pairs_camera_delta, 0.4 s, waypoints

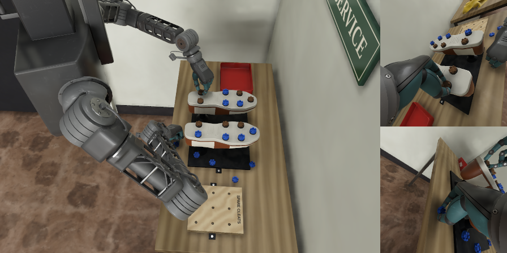R -61 74 1329, 24 66 71, 41 -73 54, 10, tips 15 29 124, 15 63 125, 7 45 62, -10 42 56. L 49 -155 1313, 0 61 79, -69 -57 44, 10, tips 16 -29 124, 16 -62 125, 7 -45 62, -10 -44 56. Base. Camera 1107, -1 -62 -79

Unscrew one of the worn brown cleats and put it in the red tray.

R: position x=-4 y=-9 z=-11 grip=-10 thumb thumb_x=+2 thumb_y=+21 thumb_z=-7 index index_x=+3 index_y=-19 index_z=-7 middle middle_x=+0 middle_y=+0 middle_z=+0 ring ring_x=+0 ring_y=+0 ring_z=+0 | L: position x=-1 y=+0 z=+0 rotation rx=-0.4 ry=-25.6 rz=-33.4 grip=-10 thumb thumb_x=+4 thumb_y=-21 thumb_z=-7 index index_x=+3 index_y=+20 index_z=-7 middle middle_x=+0 middle_y=+0 middle_z=+0 ring ring_x=+0 ring_y=+1 ring_z=+0 | base forward=-1 left=+0 turn_left=+0.0
